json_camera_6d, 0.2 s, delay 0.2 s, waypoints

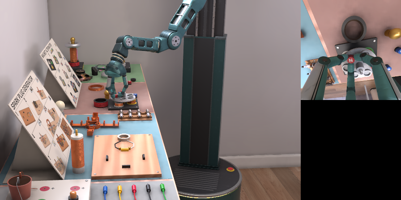R -159 -26 2004, -1 95 32, 58 -25 77, 18, tips 0 -18 152, 16 9 152, -14 8 151. Base. Camera 1470, 1 -95 -31
{"arm": {"position": [-0.159, -0.026, 2.004], "rotation": [-0.812, -0.191, 0.552, 0.584, -0.253, 0.771], "gripper": 0.018, "thumb": [0.000, -0.018, 0.152], "index": [0.016, 0.009, 0.152], "middle": [-0.014, 0.008, 0.151]}, "base": [0.000, 0.000, 0.000]}

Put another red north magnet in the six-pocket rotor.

{"arm": {"position": [-0.160, -0.027, 2.004], "rotation": [-0.806, -0.194, 0.560, 0.592, -0.245, 0.768], "gripper": 0.026, "thumb": [0.000, -0.022, 0.152], "index": [0.019, 0.010, 0.152], "middle": [-0.018, 0.010, 0.152]}, "base": [0.000, 0.000, 0.000]}
